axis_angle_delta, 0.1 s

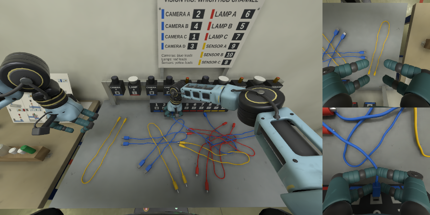R 567 -70 30, 3 5 -100, -5 100 5, 0, tips 19 -5 107, 19 6 107, -19 13 108, -19 -12 106. L 345 287 236, -1 0 -100, 0 100 0, 25, tips 19 21 109, 19 -21 109, -19 -21 109, -19 21 109. Base. Head 0 47. Camera 134 1 574, 68 0 -73, 0 -100 0

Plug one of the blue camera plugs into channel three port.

right position: 0.9 0.1 -0.1; rotation: 1.00 0.05 0.03 0.9; thumb: 0.0 1.1 -1.0; index: 0.0 -1.6 -1.5; middle: 0.0 -1.7 -1.6; ring: 0.0 1.6 -1.1
left position: 0.0 0.0 0.0; gripper: 2.6; thumb: 0.0 0.0 0.0; index: 0.0 0.0 0.0; middle: 0.0 0.0 0.0; ring: 0.0 0.0 -0.1
base: 0.0 0.0 0.0
